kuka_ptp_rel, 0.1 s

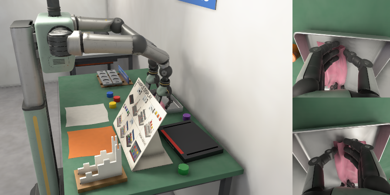R joints 90 10 -124 61 -61 17 -35, 623 -127 842, -3 0 -100, -100 0 3, 14, tips 0 -18 144, 23 14 147, 0 14 146, -23 14 146. L joints 90 4 -125 59 -60 18 -30, 617 74 841, -3 0 -100, 100 1 -3, 10, tips 0 14 144, 23 -13 146, 0 -13 146, -23 -13 146. Torso joints 785. Base. Camera 90 -1537 1617, 26 87 -43, 96 -28 1

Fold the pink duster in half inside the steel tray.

R: PTP_REL {A1 0.01, A2 0.02, A3 0.01, A4 0.05, A5 0.00, A6 -0.03, A7 0.02}
R: GRIP(12.8)
R: SET_thumb({thumb_x 0.0, thumb_y 2.6, thumb_z -1.0})
R: SET_index({index_x 0.0, index_y -3.0, index_z -0.6})
R: SET_middle({middle_x 0.0, middle_y -2.5, middle_z -0.6})
R: SET_ring({ring_x 0.0, ring_y -3.0, ring_z -0.6})
L: GRIP(0.0)
L: SET_thumb({thumb_x 0.0, thumb_y -1.6, thumb_z -0.8})
L: SET_index({index_x 0.0, index_y 1.7, index_z -0.6})
L: SET_middle({middle_x 0.0, middle_y 1.4, middle_z -1.0})
L: SET_ring({ring_x 0.0, ring_y 1.2, ring_z -0.5})
